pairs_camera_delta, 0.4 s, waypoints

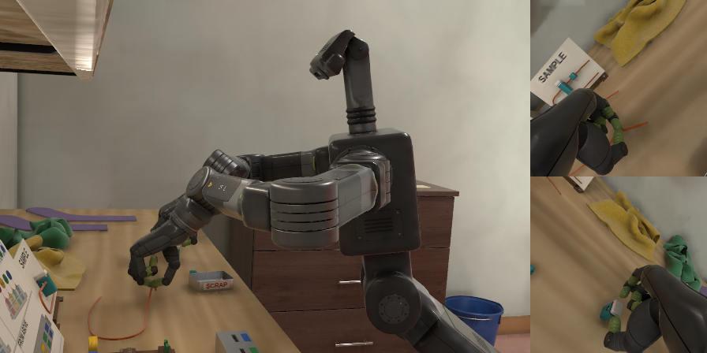R -216 169 1460, -9 99 10, -92 -5 -39, 18, tips 17 24 107, 17 70 108, 7 43 74, -10 40 65, -21 39 59. L -214 213 1164, -5 99 12, 100 5 6, 0, tips 17 -39 107, 19 -52 108, 7 -45 64, -10 -42 57, -22 -41 52. Camera 390, 5 -99 -12

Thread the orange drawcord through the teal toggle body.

R: position x=+19 y=-9 z=-36 rotation rx=-6.0 ry=+0.6 rz=-2.1 grip=-5 thumb thumb_x=+0 thumb_y=+2 thumb_z=-1 index index_x=+0 index_y=-4 index_z=-1 middle middle_x=+0 middle_y=+0 middle_z=-1 ring ring_x=+0 ring_y=+0 ring_z=+0 little little_x=+0 little_y=+1 little_z=-1 | L: position x=+0 y=+0 z=+0 rotation rx=+0.4 ry=+0.0 rz=-0.2 grip=+1 thumb thumb_x=+1 thumb_y=-5 thumb_z=-3 index index_x=+1 index_y=+4 index_z=-3 middle middle_x=+0 middle_y=+0 middle_z=+0 ring ring_x=+0 ring_y=+1 ring_z=+0 little little_x=+0 little_y=+0 little_z=+0
